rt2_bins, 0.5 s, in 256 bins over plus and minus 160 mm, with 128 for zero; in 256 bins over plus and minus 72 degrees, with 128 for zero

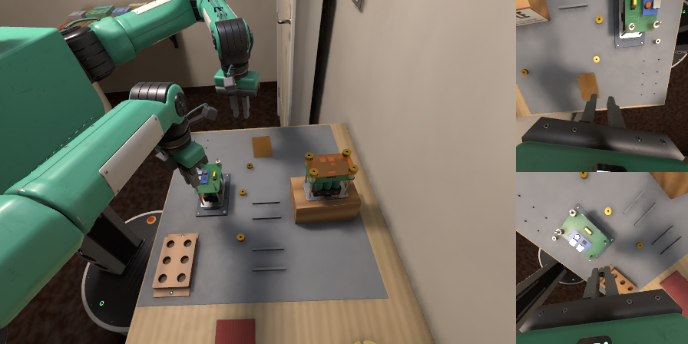R 440 23 156, 1 0 -100, 92 -38 1, 11. L 486 283 169, -1 0 -100, -100 1 1, 20. Base. Camera 707 -286 592, -21 63 -75, 97 24 -7

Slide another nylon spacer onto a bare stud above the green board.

0 117 143 114 128 128 139 255 128 128 128 128 128 128 208 128 128 128
